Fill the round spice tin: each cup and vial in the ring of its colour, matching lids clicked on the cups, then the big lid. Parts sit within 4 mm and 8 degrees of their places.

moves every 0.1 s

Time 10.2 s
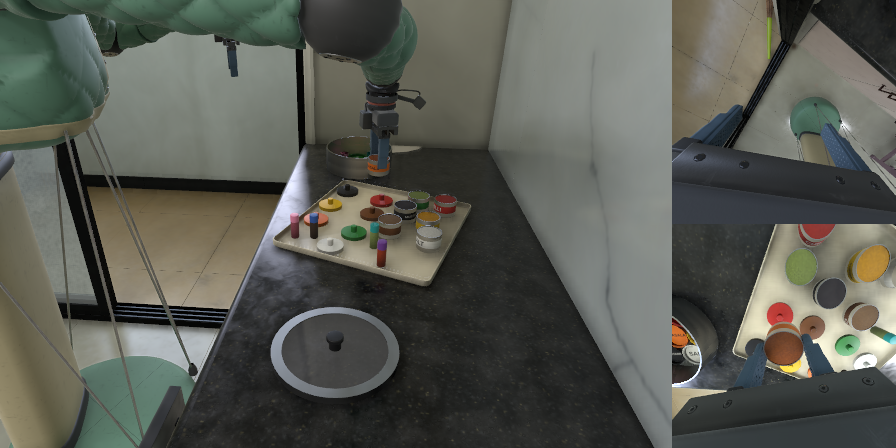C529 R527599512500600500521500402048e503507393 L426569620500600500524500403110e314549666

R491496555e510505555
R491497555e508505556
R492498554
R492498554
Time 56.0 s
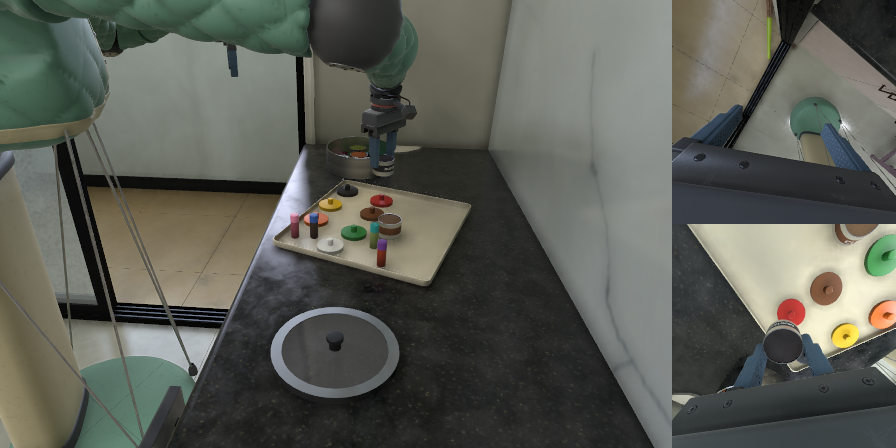C529 R529602521500600500432500427048e504511399 L426569620500600500524500403110e314549666

R477490551500493500500
R477492551500494500500e506502552
R477493552500494500500e504502553
R477494552500493500500e502503554
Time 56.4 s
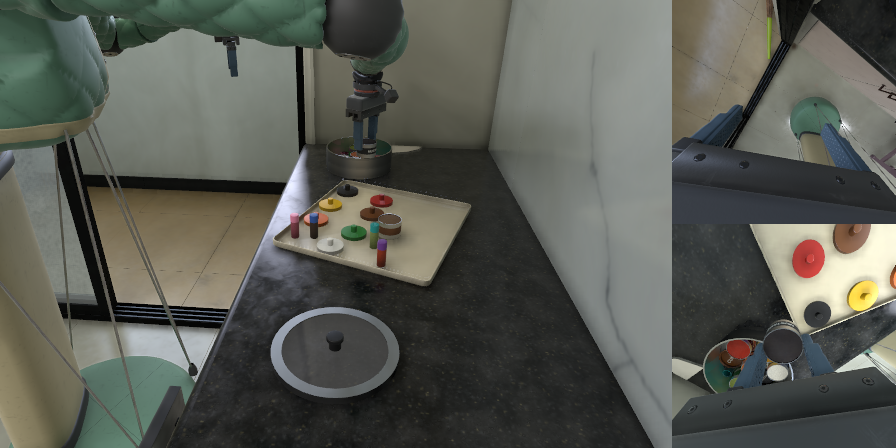C529 R520599543500600500439500421048e507511418 L426569620500600500523500403110e314549666

R478496551501493499500e500504554
R478496551501493500500e498505555
R478497550501494500500e495509555
R478500549500494500500e492511555
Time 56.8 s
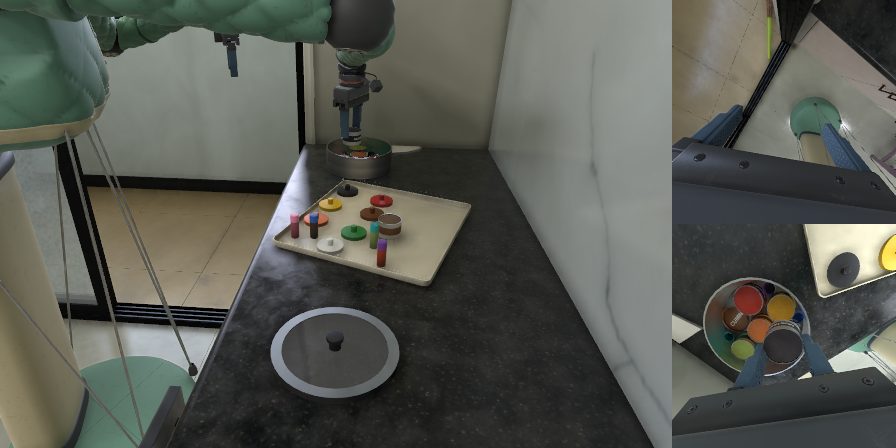C529 R511598565500600500446500416048e506512439 L426569620500600500524500403110e314549666

R480502545500495499500e491509551
R483504537501496499500e491510544
R489505524501498500500e493508530
R494505513e494508521
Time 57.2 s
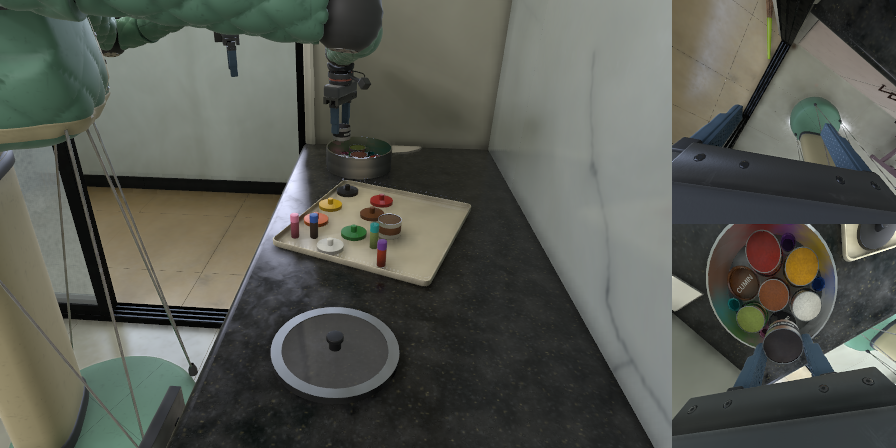C529 R506601579500600500450500413048e504514455 L426569620500600500524500403110e315549666

R498503503
hold
hold
hold
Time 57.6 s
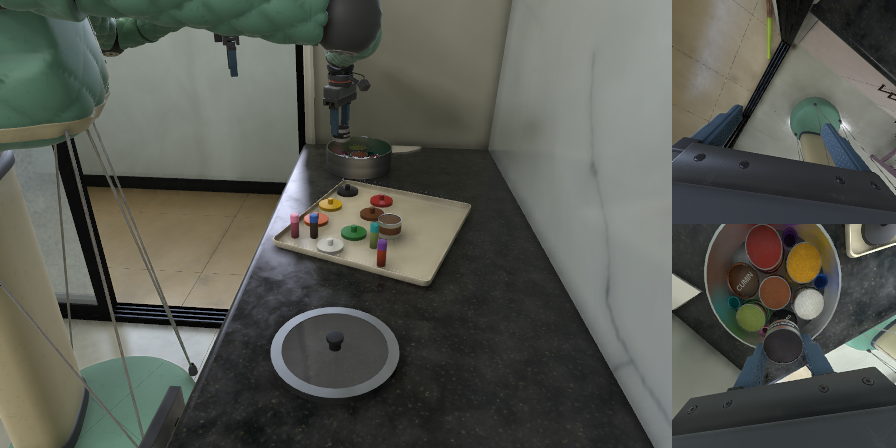C529 R506602579500600500450500413048e503515456 L426568619500600500524500403110e314549666

R499503500
R499510500
R499521499
R499529498
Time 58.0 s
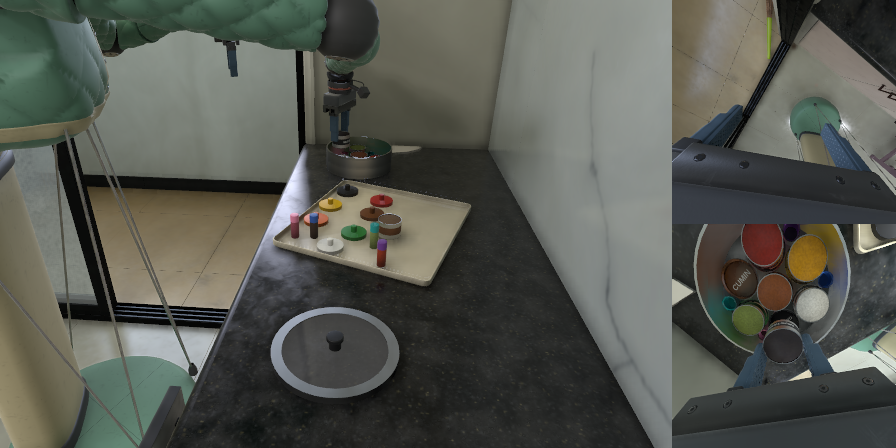C529 R505609580500600500450500413048e503517457 L426569620500600500524500403110e314549666

R499530498
R499525499
R499517499
R499510499500500499500
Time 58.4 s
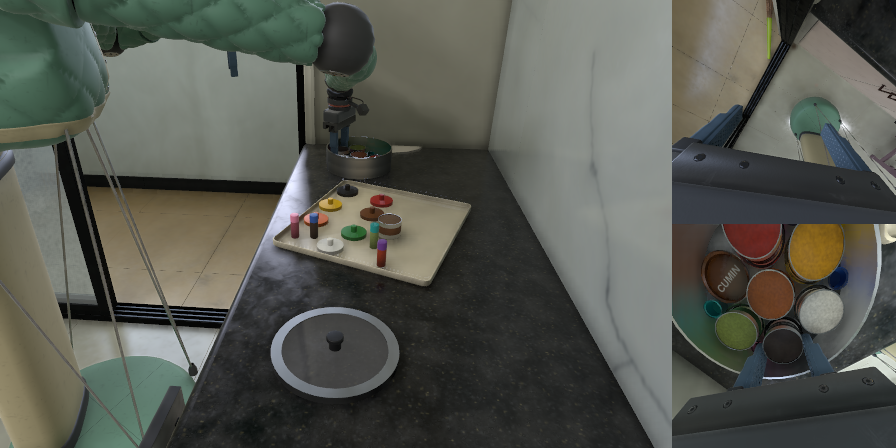C529 R505618580500600500450500413048e501524459 L426569620500600500524500403110e314549666

R499504499
R499501499
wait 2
R499499498500500500510
R499499498500500500505
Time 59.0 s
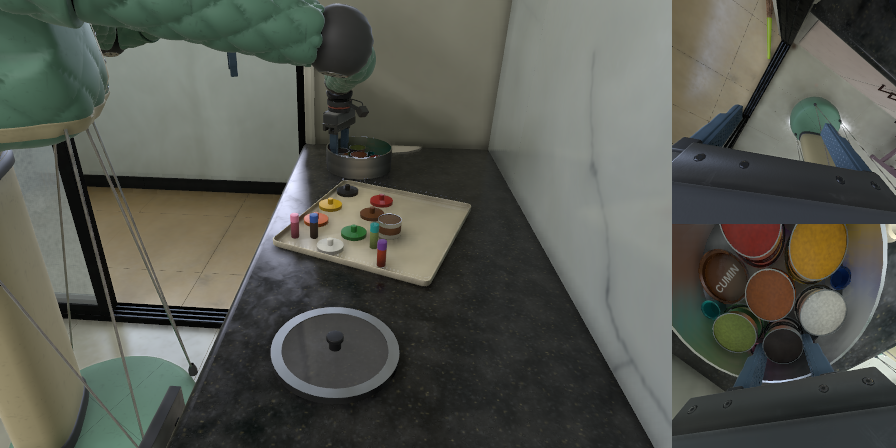C529 R505619580500600500450500413048e501524459 L426569620500600500524500403110e314549666

hold
hold
hold
R499497499
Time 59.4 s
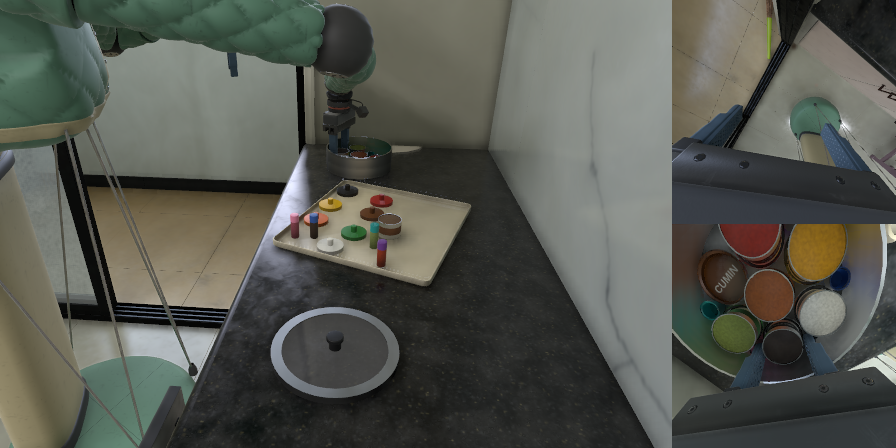C529 R505620580500600500450500413053e501525459 L426569620500600500524500403110e314549666

R499494499
R499489499
R500482499
R500474499
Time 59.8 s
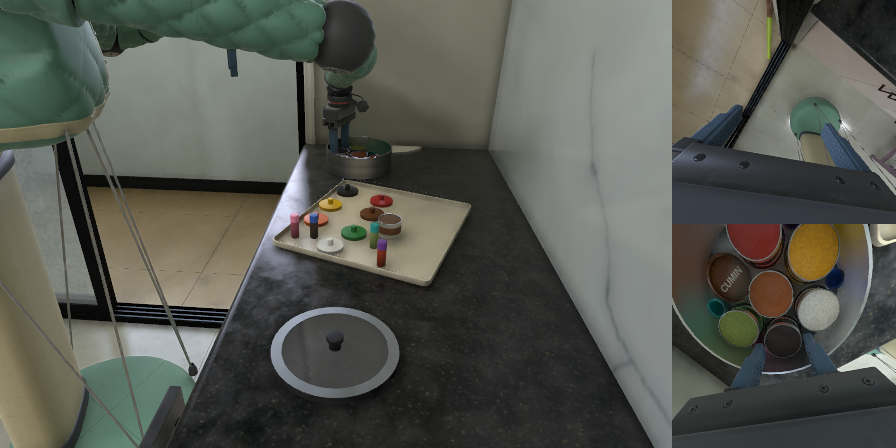C529 R505615580500600500450500413053e501522458 L426569620500600500524500403110e314549666

R501471495
R502474487
R505482474500499500512
R509486460500498500500
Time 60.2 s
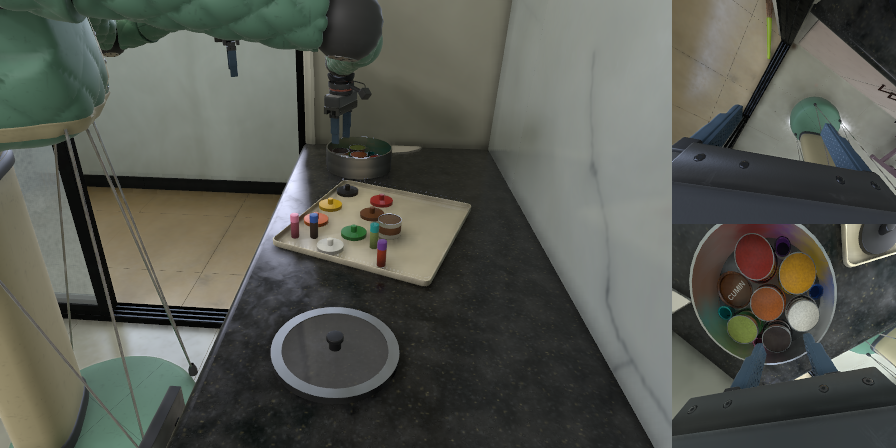C529 R507606573501600500451500413064e504517452 L426569620500600500523500403110e314549666

R513489449500498500500
R513492444500497501500
R513493443500496501500
R513495444500496500500
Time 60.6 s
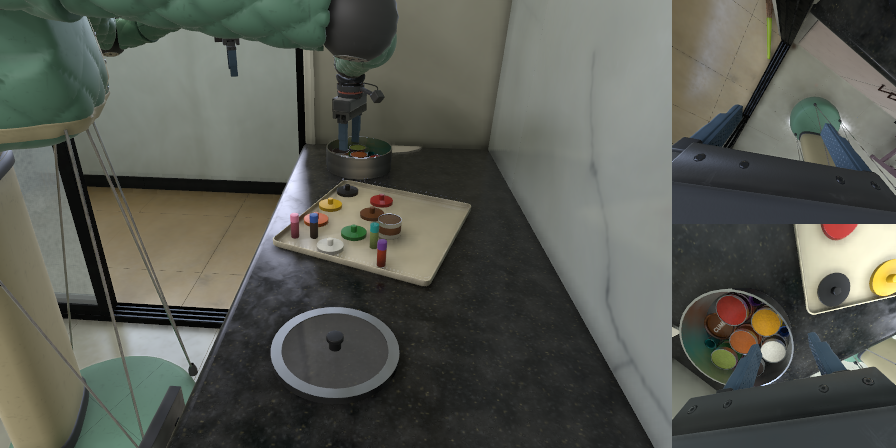C529 R513603550500600500455500411065e507513431 L426568619500600500523500403110e314549666

R514496443500497500500
R513497444499497500500
R514498443499497500500
R514499442500496500500e495493455
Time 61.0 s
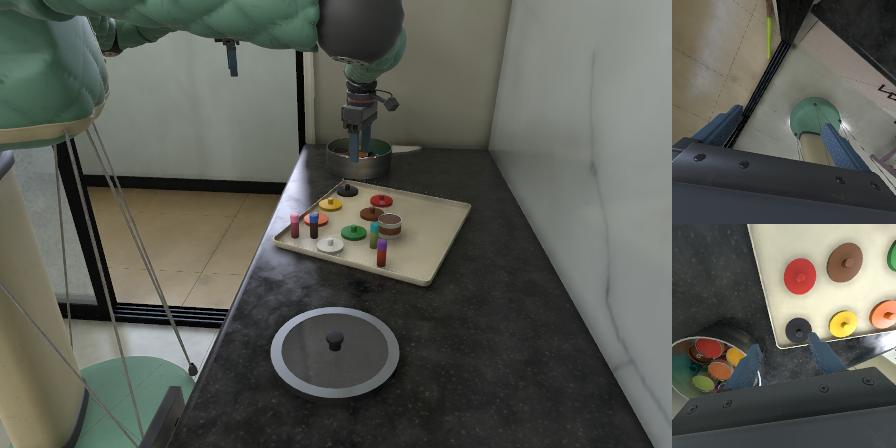C529 R517602530500600500459500409065e506510409 L426568620500600500524500403110e314549666

R514499442500496500500
R514499442500497500500
R513500444500497500500
R514502442500497500500
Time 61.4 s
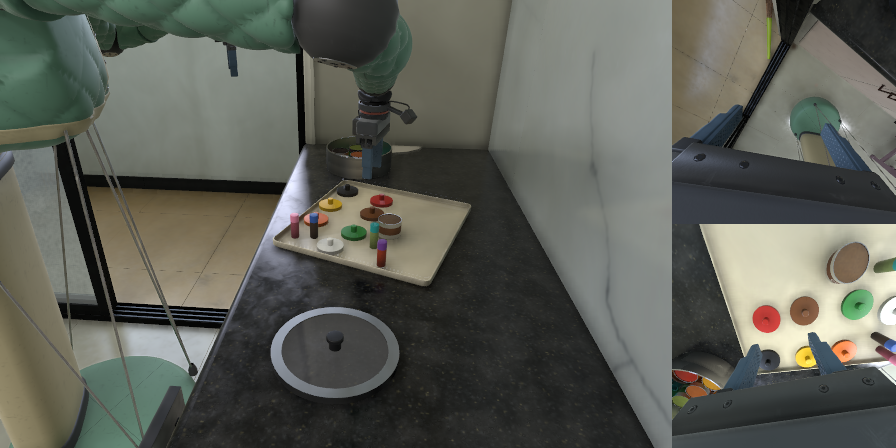C529 R524603503501600501464501407065e501507387 L426568619500600500524500403110e314549666

R514503444499496500500
R514504443499496500500e485498461
R512505446500497500500e485497465
R511507451
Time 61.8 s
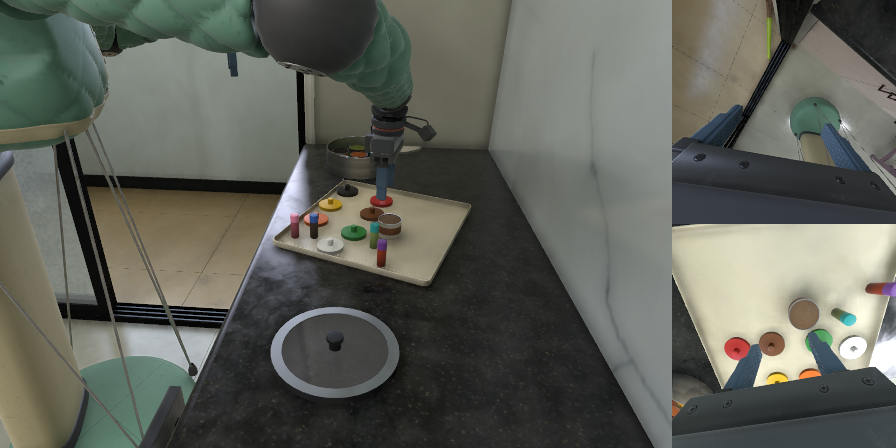C529 R529605480501600500469500405065e494506369 L426568619500600500524500403110e314549666

R509511463500499500500
R505514478
R502516489
R500515496
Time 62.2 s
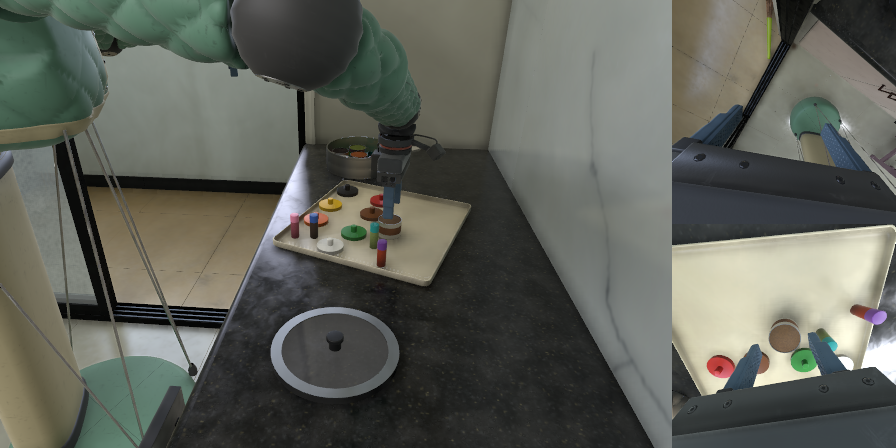C529 R531611472500600500469500405065e490508362 L426569620500600500524500403110e314549665

R499511499
hold
R499499499500500500500
hold
hold
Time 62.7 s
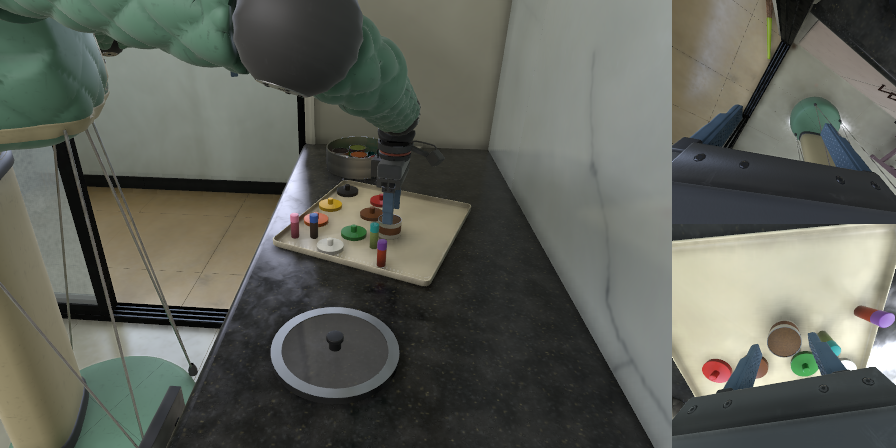C529 R531613472500600500469500405065e490509362 L426568619500600500523500403110e314549665

R500505498
R500511498
R500514499
R499512499
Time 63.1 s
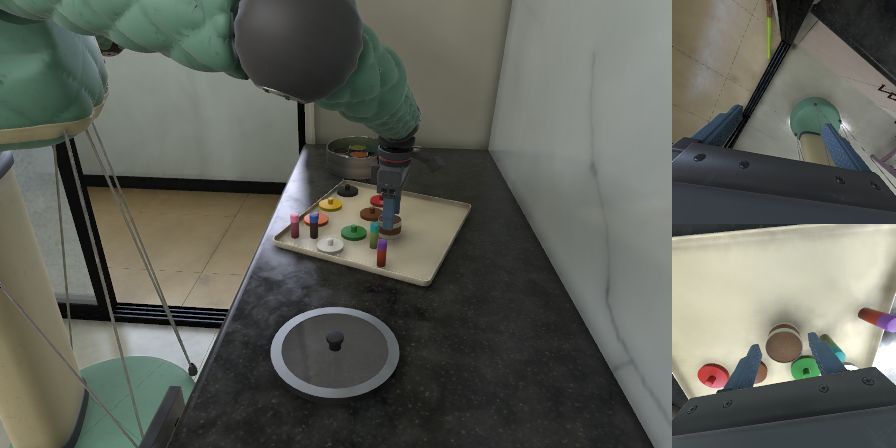C529 R531617472500600500469500405065e490511363 L426569619500600500524500403110e314549666

R499507499
R499502499
hold
hold
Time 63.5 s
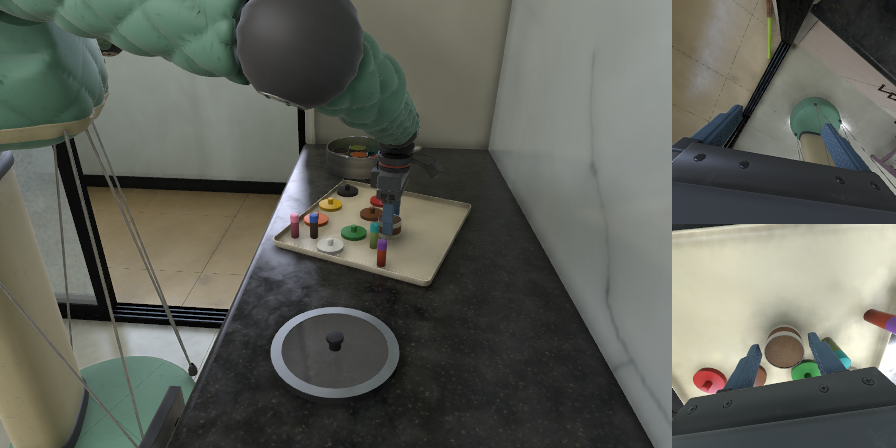C529 R531620472500600500469500405065e490512364 L426568619500600500524500403110e314549665

R499499499500500500476
hold
hold
hold
R500496499
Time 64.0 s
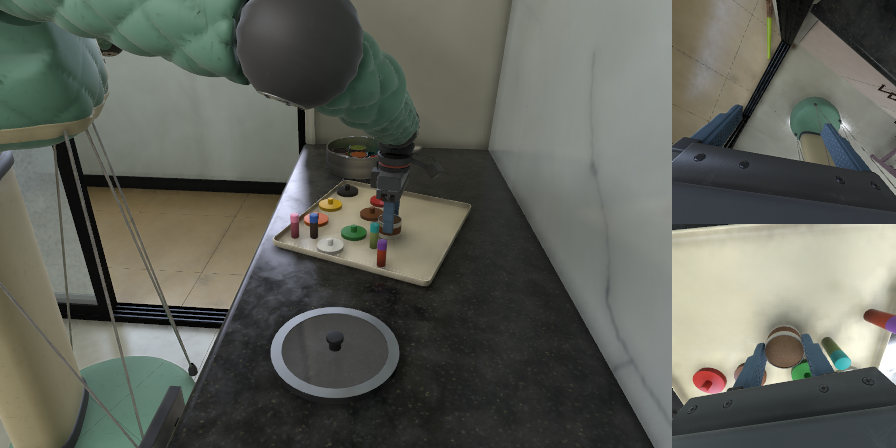C529 R531620472500600500469500405049e490513364 L426569619500600500524500403110e314549665

R500490499
R499482503500499500490
R499476511e507489510
R499473524500496500500
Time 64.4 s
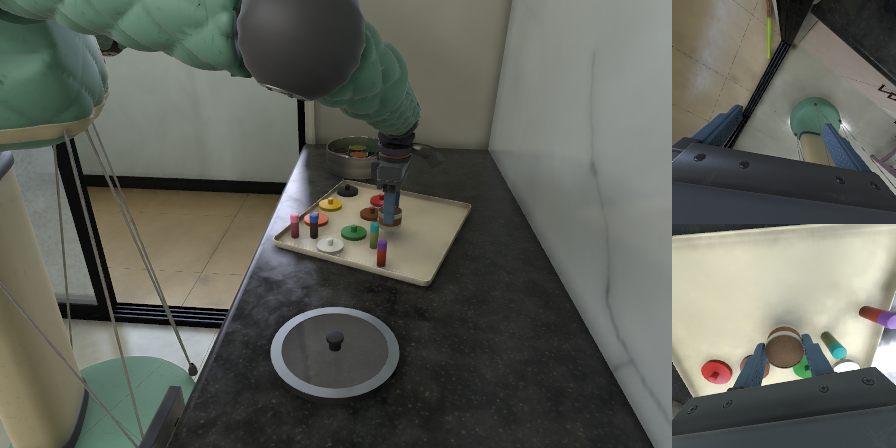C529 R531614474500600500470500404049e491510364 L426568619500600500524500403110e314549666

R499473539500492500500
R499478549500489500500
R500482553500487500500
R499486553501486500500e518498549
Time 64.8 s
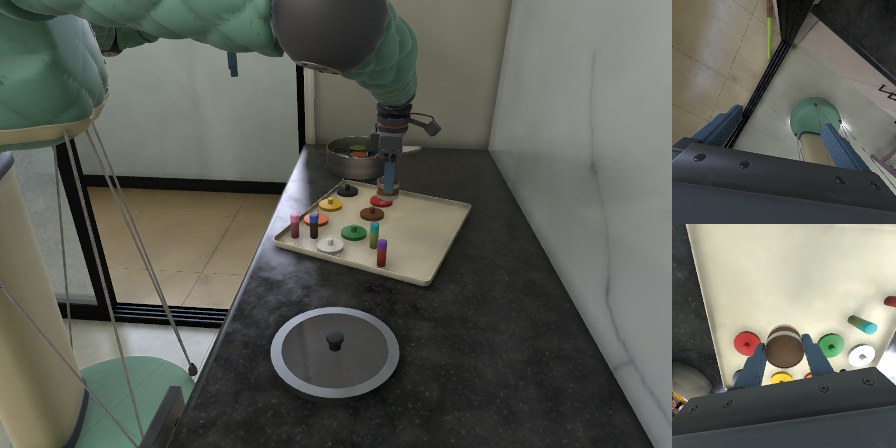C529 R532605493500600499484500401049e498507378 L426569620500600500524500403110e314549666

R498488554501486500500
R498490553500487500500
R499491554500487500500
R499491556501486500500
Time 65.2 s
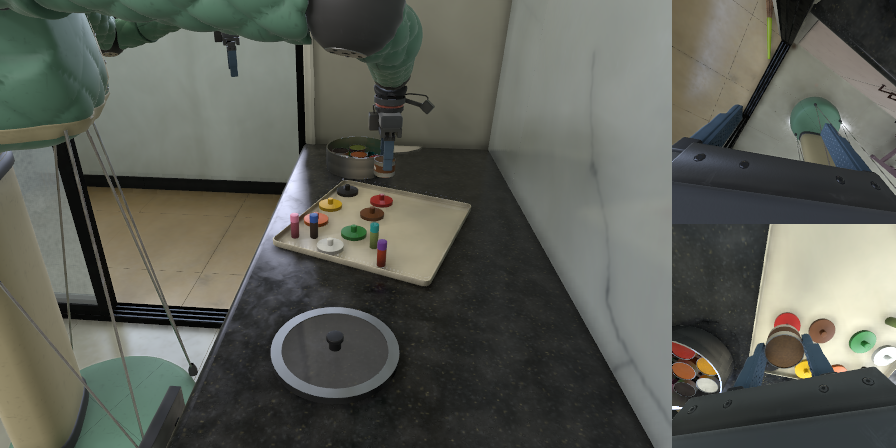C529 R532601513500600500502500400049e504506399 L426569619500600500524500403110e314549666

R499493556501486499500
R499494555500487499500
R499495555500487500500e504502561
R499496554501486500500e501505559
